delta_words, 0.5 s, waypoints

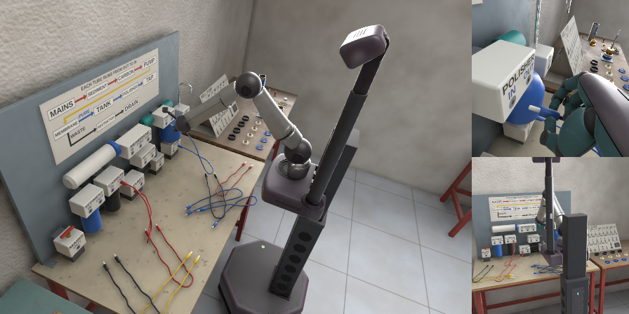R -179 883 1299, -41 85 32, 35 -18 92, 0, tips 17 37 105, 19 59 107, 7 45 62, -10 43 55, -23 42 50. Base. Camera 1161, 9 62 78, 99 -14 0

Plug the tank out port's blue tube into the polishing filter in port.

R left 22 away 7 tipnear 3 cw 5 tipright 7 close 1t502514492i502485491m500500500r500500500l500500500 B500500500
